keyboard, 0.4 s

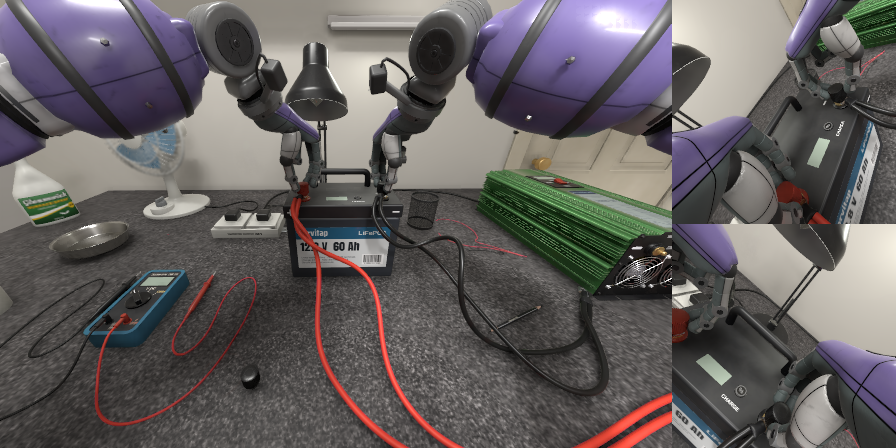R 94 136 415, 1 100 -2, -19 2 98, 20, tips 16 31 124, 24 65 124, 7 65 125, -10 41 57. L -63 134 411, -1 100 -1, -58 -1 -82, 23, tips 16 -28 124, 24 -66 125, 6 -66 125, -10 -42 57. Base. Head 0 29. Camera 347, 0 48 88, 100 0 0

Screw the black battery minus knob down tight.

R> s1 q47 thumb 0 -1 1 index 0 4 1 middle 0 -2 0 ring 0 -1 7 L> q47 x1 thumb -1 0 0 index 0 2 0 middle 0 2 0 ring 0 1 7
